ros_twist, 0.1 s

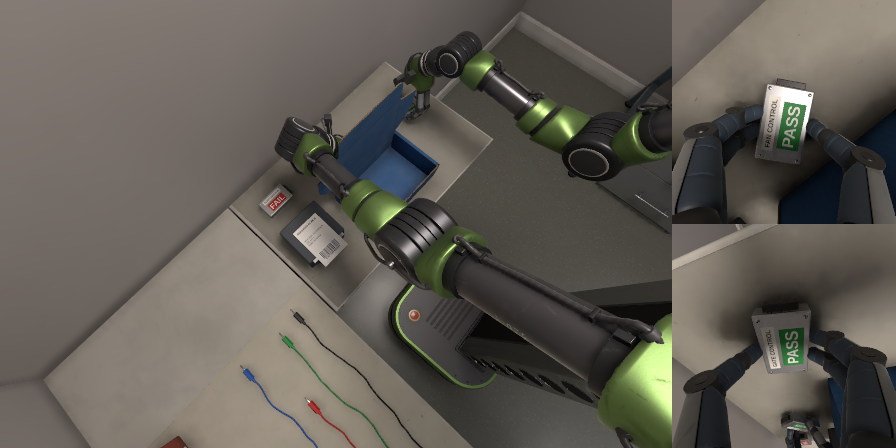R 613 -228 26, 5 20 -98, -97 25 0, 47, tips 0 -31 145, 12 33 146, -12 33 147. L 660 34 28, 21 -23 -95, -74 -68 0, 47, tips 0 32 145, 12 -31 147, -12 -33 147. Base. Camera 353 338 847, 21 -19 -96, -75 -66 -3

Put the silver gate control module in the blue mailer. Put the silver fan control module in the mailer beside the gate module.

right_twist: {linear: {x: -0.160, y: 0.031, z: 0.082}, angular: {x: -0.03, y: 0.14, z: -0.61}}
right_gripper: {position: 0.032}
right_thumb: {thumb_x: 0.000, thumb_y: 0.000, thumb_z: 0.000}
right_index: {index_x: 0.000, index_y: 0.000, index_z: 0.000}
right_middle: {middle_x: 0.000, middle_y: 0.000, middle_z: 0.000}
left_twist: {linear: {x: 0.042, y: 0.163, z: 0.155}, angular: {x: -0.07, y: 0.12, z: 0.45}}
left_gripper: {position: 0.032}
left_thumb: {thumb_x: 0.000, thumb_y: 0.000, thumb_z: 0.000}
left_index: {index_x: 0.000, index_y: 0.000, index_z: 0.000}
left_middle: {middle_x: 0.000, middle_y: 0.000, middle_z: 0.000}
cmd_vel: {linear: {x: 0.000, y: 0.000}, angular: {z: 0.00}}
